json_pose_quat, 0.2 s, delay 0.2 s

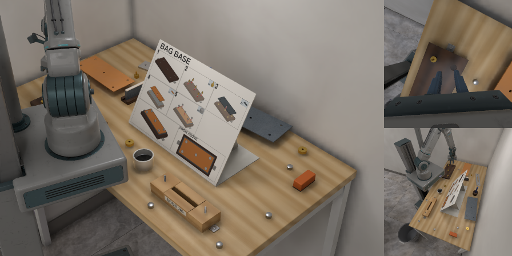R 103 443 87, -10 10 -99, 68 73 0, 27. Base. Camera -166 -1284 1202, 33 72 -62, 91 -41 0
{"arm": {"position": [0.103, 0.443, 0.087], "rotation": [0.067, -0.363, -0.929, -0.028], "gripper": 0.027}, "base": [0.000, 0.000, 0.000]}

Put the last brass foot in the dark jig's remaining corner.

{"arm": {"position": [0.204, 0.456, 0.093], "rotation": [0.043, -0.379, -0.924, -0.020], "gripper": 0.035}}
